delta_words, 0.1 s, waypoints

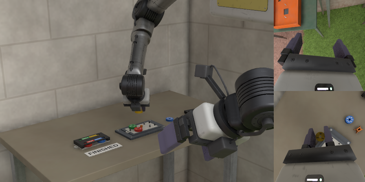R -6 490 1462, 10 67 73, 99 0 -13, 28. L 84 302 669, -58 65 49, 81 37 46, 94. Base. Camera 566, -1 28 96, 100 3 0

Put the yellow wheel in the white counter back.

R right 7 down 3 near 11 cw 10 close 8 L right 0
